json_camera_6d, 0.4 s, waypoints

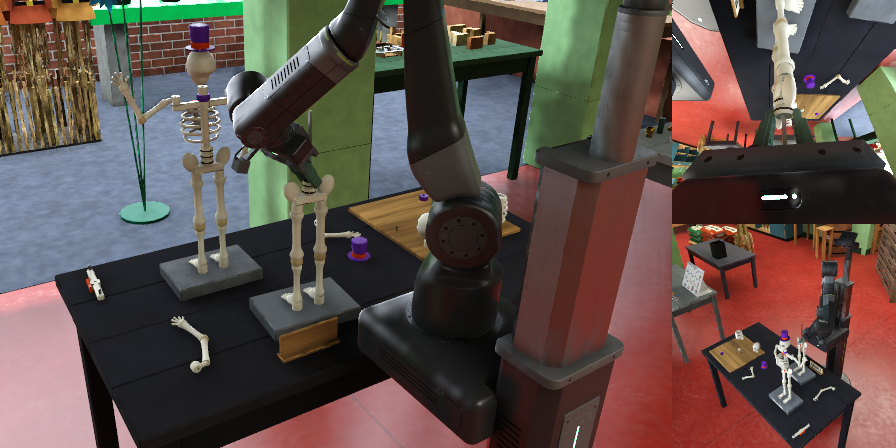R -52 -88 1303, 41 55 73, -69 -33 64, 25. Base. Camera 814, 3 -90 -44
{"arm": {"position": [-0.052, -0.088, 1.303], "rotation": [-0.592, 0.769, -0.241, -0.691, -0.330, 0.643], "gripper": 0.025}, "base": [0.000, 0.000, 0.000]}

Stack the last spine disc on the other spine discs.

{"arm": {"position": [-0.055, -0.092, 1.299], "rotation": [-0.591, 0.770, -0.239, -0.692, -0.331, 0.642], "gripper": 0.041}, "base": [0.000, 0.000, 0.000]}
